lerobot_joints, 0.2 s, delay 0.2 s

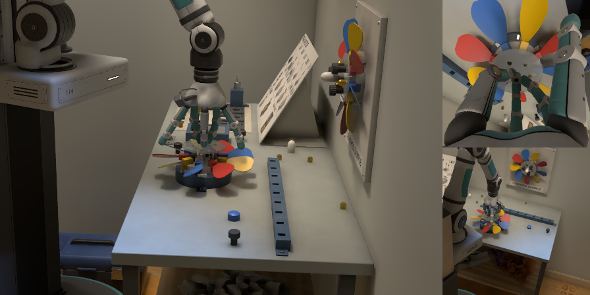R joints -13 20 128 1 32 -103, 454 98 102, -1 1 -100, -43 90 1, 13, tips 0 -14 146, 100 -33 140, 9 12 146, -9 12 146, -89 -29 145. Torso joints 633. Camera 1183 -1358 614, -40 86 -31, 90 43 3
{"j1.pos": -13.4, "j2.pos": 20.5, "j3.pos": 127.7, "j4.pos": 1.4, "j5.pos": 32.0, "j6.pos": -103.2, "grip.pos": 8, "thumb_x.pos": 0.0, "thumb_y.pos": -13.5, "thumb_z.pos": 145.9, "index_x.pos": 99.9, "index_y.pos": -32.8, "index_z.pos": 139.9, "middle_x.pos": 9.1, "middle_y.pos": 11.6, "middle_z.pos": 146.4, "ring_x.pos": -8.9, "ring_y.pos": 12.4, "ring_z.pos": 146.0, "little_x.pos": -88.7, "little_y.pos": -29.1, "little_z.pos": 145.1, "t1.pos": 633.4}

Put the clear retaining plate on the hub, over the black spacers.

{"j1.pos": -13.4, "j2.pos": 22.4, "j3.pos": 127.7, "j4.pos": 1.5, "j5.pos": 30.0, "j6.pos": -103.3, "grip.pos": 0, "thumb_x.pos": 0.0, "thumb_y.pos": -1.7, "thumb_z.pos": 138.8, "index_x.pos": 100.7, "index_y.pos": -32.9, "index_z.pos": 139.7, "middle_x.pos": 2.5, "middle_y.pos": 1.4, "middle_z.pos": 139.9, "ring_x.pos": -3.2, "ring_y.pos": 4.2, "ring_z.pos": 141.0, "little_x.pos": -89.7, "little_y.pos": -29.3, "little_z.pos": 145.1, "t1.pos": 633.4}
